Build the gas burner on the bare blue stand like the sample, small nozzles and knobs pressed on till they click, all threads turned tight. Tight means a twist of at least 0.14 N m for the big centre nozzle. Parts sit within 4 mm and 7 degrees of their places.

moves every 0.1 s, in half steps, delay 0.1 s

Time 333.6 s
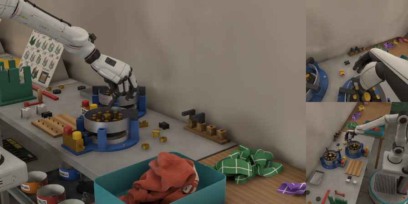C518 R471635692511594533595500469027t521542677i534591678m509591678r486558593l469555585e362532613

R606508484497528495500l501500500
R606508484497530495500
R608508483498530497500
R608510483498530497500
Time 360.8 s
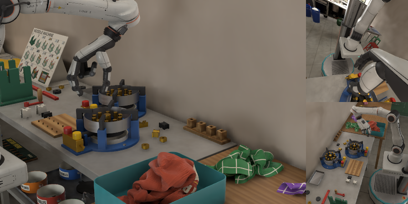C518 R443613641502599486400500491060t521526677i534607678m509607678r486557594l470555585e380537616

R499500498
hold
hold
hold
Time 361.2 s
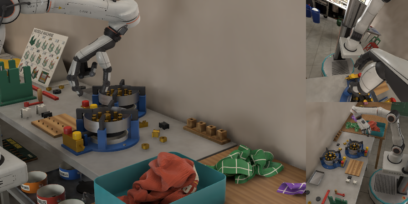C518 R443613640501599486400500491060t521526677i534607678m509607678r486557594l470555585e381537616

hold
hold
hold
hold
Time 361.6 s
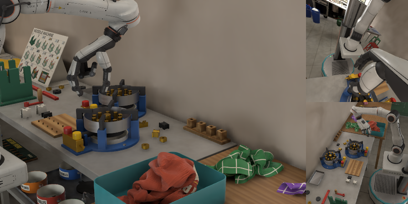C518 R443613640501599486400500491060t521526677i534607678m509607678r486557594l470555585e381537616

hold
hold
hold
hold
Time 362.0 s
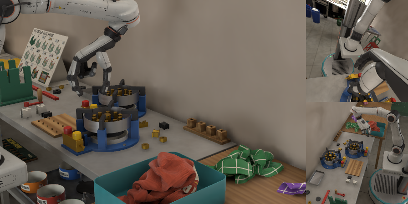C518 R443613640501599486400500491060t521526677i534607678m509607678r486557594l470555585e381537616

done
